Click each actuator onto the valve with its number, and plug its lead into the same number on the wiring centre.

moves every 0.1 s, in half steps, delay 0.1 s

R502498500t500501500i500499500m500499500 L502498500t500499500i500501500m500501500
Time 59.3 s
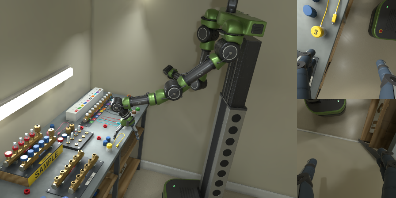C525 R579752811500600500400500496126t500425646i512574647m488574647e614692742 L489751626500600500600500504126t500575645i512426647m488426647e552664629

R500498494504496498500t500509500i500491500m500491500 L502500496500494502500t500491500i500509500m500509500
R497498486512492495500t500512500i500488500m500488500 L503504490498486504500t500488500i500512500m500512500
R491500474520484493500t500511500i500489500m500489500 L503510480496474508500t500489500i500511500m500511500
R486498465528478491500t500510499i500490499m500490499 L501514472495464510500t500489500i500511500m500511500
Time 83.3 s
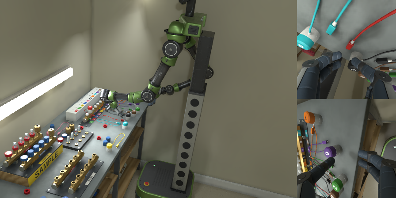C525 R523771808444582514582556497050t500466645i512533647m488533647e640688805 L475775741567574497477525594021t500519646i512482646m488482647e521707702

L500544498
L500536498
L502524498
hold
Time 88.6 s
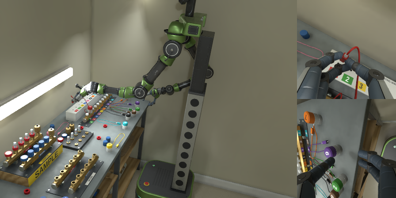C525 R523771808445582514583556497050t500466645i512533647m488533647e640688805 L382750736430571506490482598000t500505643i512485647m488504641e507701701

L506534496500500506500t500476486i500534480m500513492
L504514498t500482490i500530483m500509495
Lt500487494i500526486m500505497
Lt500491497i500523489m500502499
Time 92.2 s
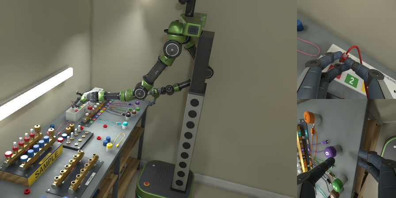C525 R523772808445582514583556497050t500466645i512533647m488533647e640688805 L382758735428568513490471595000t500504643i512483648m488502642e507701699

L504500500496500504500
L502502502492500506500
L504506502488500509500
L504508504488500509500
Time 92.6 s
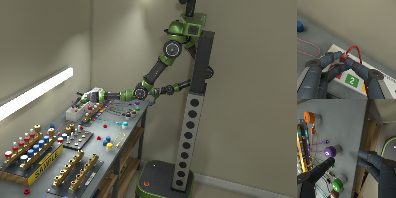C525 R523771808445582514583556497050t500466645i512533647m488533647e640688805 L382758735426567512491473596000t500504643i512483648m488502642e507701699

L504508502488500509500
L504508502488500509500
L504510502
L502514500
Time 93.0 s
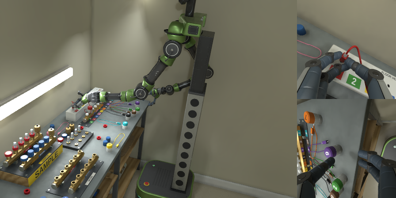C525 R523771808445582514583556497050t500466645i512533647m488533647e640688805 L383760735424564507492479597000t500504643i512483648m488502642e508701700

L500518500498500502500
L498518500
L500516500
Lt500484491i500521491m500506497
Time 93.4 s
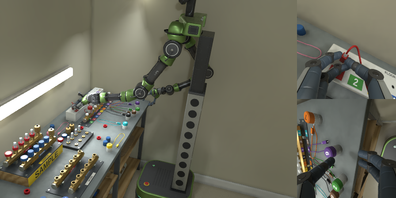C525 R523771808444582514583556497050t500466645i512533647m488533647e640688805 L382762735423563507492480598000t500504643i512483648m488502642e507701701

L502508498t500481488i500524489m500508495
Lt500477485i500527487m500511493
Lt500475483i500530485m500513492
Lt500472480i500533483m500516490
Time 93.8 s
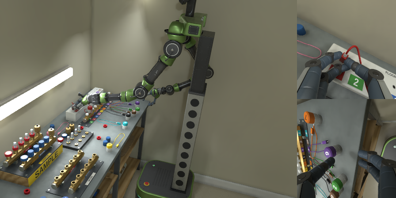C525 R523771808444582514582556497050t500466645i512533647m488533647e640688805 L382762735422563506492481598000t500503642i512483648m488503641e507701701

Lt500470477i500536481m500518489
L502510498
L502516498
L502520498
L502522498
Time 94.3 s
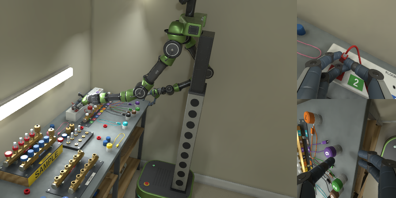C525 R523771808444582514582556497050t500466645i512533647m488533647e640688805 L382762735422563506492481598000t500503642i512483648m488505641e506700701

hold
L502516498
hold
hold
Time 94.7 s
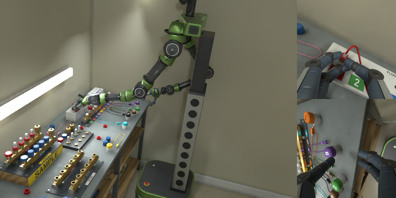C525 R524771808444582514582557497050t500466645i512533647m488533647e640688805 L382763735422562506493481598000t500502642i512483648m488505641e506700701

hold
L502506498500500498500t500471478m500515489
L502500500500500500500t500480487i500528487m500507495
L502498498t500500499i500511495m500490503
Lt500516503i500499498m500478505
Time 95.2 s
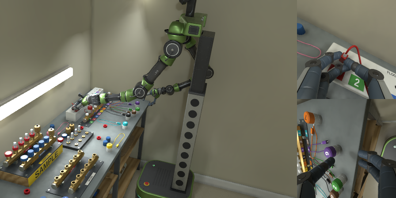C525 R523771808444582514582557497050t500466645i512533647m488533647e640688805 L382763735422562506493481598000t500503642i512483648m488504641e506700701

Lt500518504i500498499m500478506
L502498498m500481505
L500496496t500507501i500499499m500482505
L498494492t500503500i500501499m500481505
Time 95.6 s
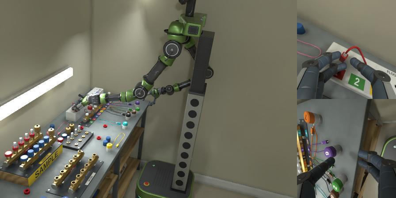C525 R523771808444582514583556497050t500466645i512533647m488533647e640688805 L383764735422562506493481598015t500518645i512479647m488493643e507701701

Lm500481505
L498494492i500503499m500481505
hold
Lt500499500i500501500m500489503
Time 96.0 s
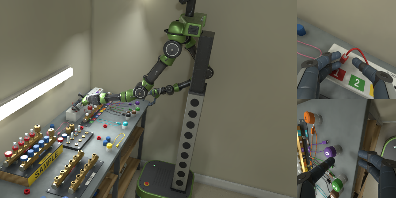C525 R523771808444582514583556497050t500466645i512533647m488533647e640688805 L382762735422562506493481598024t500521645i512480646m488480646e507701701

Lm500492502
Lm500493502
Lm500494502
Lm500495502
L504500496m500496501
L512480495m500496501
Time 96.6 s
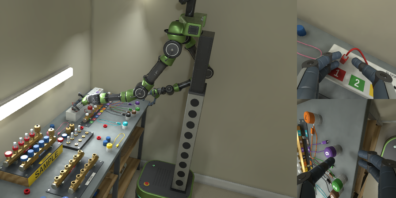C525 R523771808444582514582556497050t500466645i512533647m488533647e640688805 L382762735422562506493481598024t500520645i512481646m488477647e507701701

L524456495m500497501
L534430496m500501500
L542412496t500506500i500495500m500500499
L552402497500496494500t500514500i500486500m500492498
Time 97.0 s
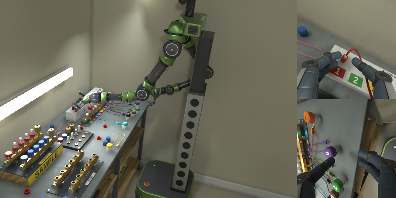C525 R523772808445582514583556497050t500466645i512533647m488533647e640688805 L385758734422562506493481598025t500520645i512481646m488475648e512703700

L562398499501494486500
L582408502503490476500
L604426507502488470500i500496500m500497500
L627458513504486466500
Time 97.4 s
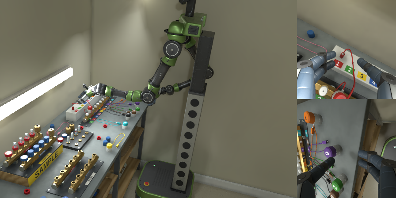C525 R523771808444582514582556497050t500466645i512533647m488533647e640688805 L393743734425566505490481598048t500533645i512468646m488468646e522707699

L641486517504484464500
L647512522504484462500
L647530524504484462500
L646542526504486462500
